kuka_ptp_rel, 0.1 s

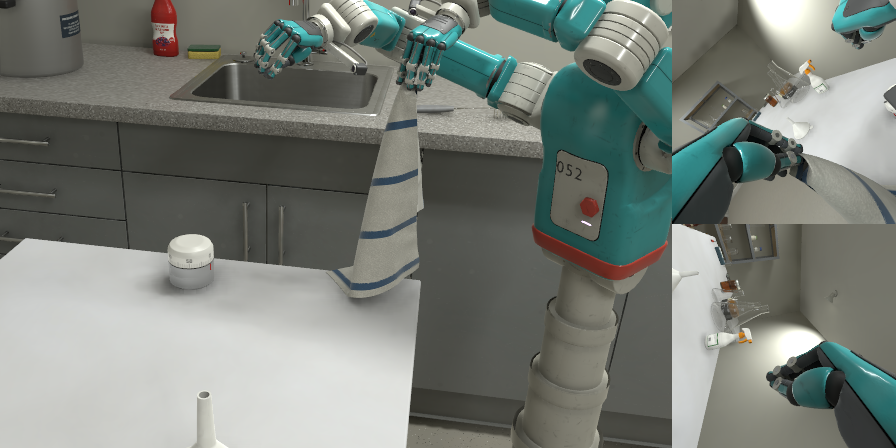R joints 127 56 -103 87 -113 31 -165, 495 -212 1212, 73 -10 -67, 64 46 62, 0, tips 8 30 81, 15 31 82, 2 33 83, -8 32 81, -18 33 72. L joints 136 -8 -89 71 74 -99 98, 368 -89 1214, 35 -4 -93, -88 -36 -32, 0, tips 11 -28 83, 18 -33 83, 3 -32 83, -8 -28 80, -18 -30 72. Torso joints 381. Camera 996 592 1452, -55 -71 -43, -80 60 4

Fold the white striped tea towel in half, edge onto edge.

R: GRIP(0.4)
